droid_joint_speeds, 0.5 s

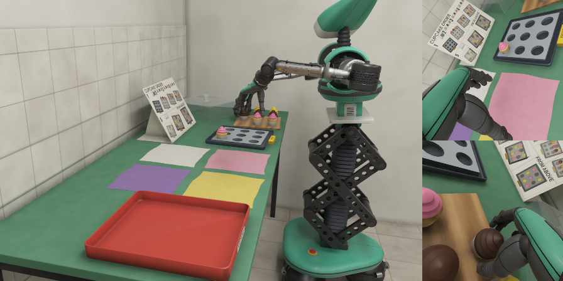R joints 47 66 -53 87 93 -50 -36, 529 -333 50, 0 -1 -100, 73 69 0, 70, tips 15 4 125, 24 90 126, 6 89 125, -10 40 66, -21 39 60. L joints 83 101 -74 116 114 -62 -35, 396 370 234, -1 1 -100, -70 72 1, 96, tips 15 12 123, 21 -106 124, 4 -106 125, -13 -107 122, -28 -104 102. Torso joints 277. Base. Camera 241 1885 585, 20 -93 -30, -98 -22 2

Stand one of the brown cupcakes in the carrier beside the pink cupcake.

[0.00, 0.00, 0.00, 0.00, 0.00, 0.00, 0.00, 0.36, 0.000, 0.010, 0.000, 0.001, -0.005, 0.000, 0.000, -0.014, 0.000, 0.000, 0.000, 0.000, 0.000, 0.000, 0.000, 0.00, 0.00, 0.00, 0.00, 0.00, 0.00, 0.00, 0.00, 0.000, 0.000, 0.000, 0.000, 0.000, 0.000, 0.000, 0.000, 0.000, 0.000, 0.000, 0.000, 0.000, 0.000, 0.000, 0.000, 0.000, 0.000, 0.000]
